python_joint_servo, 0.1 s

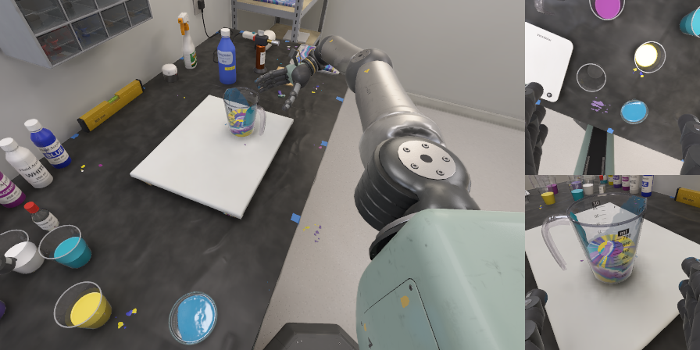R joints 89 101 -128 28 -21 104 132, 227 -800 136, 75 52 -41, 58 -82 0, 126, tips 0 -76 145, 23 74 147, 0 74 147, -23 74 146. L joints 138 -13 -128 61 -74 64 -114, 557 -56 325, 0 0 -100, 0 -100 0, 126, tips 0 76 145, 23 -74 147, 0 -74 147, -23 -74 147. Torso joints 647. Camera 274 -22 627, -3 -65 -76, -100 -2 5
right.servo_j([1.550, 1.766, -2.241, 0.492, -0.362, 1.818, 2.306])
right.gripper.move(0.126)
right.move_thumb(0.000, -0.076, 0.145)
right.move_index(0.023, 0.074, 0.147)
right.move_middle(0.000, 0.074, 0.147)
right.move_ring(-0.023, 0.074, 0.146)
left.servo_j([2.416, -0.231, -2.239, 1.060, -1.287, 1.125, -1.983])
left.gripper.move(0.126)
left.move_thumb(0.000, 0.076, 0.145)
left.move_index(0.023, -0.074, 0.147)
left.move_middle(0.000, -0.074, 0.147)
left.move_ring(-0.023, -0.074, 0.147)
torso.move(0.647)

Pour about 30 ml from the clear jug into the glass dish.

right.servo_j([1.575, 1.768, -2.258, 0.458, -0.298, 1.847, 2.372])
right.move_index(0.023, 0.074, 0.146)
right.move_ring(-0.023, 0.074, 0.147)
left.servo_j([2.417, -0.233, -2.242, 1.057, -1.286, 1.128, -1.985])
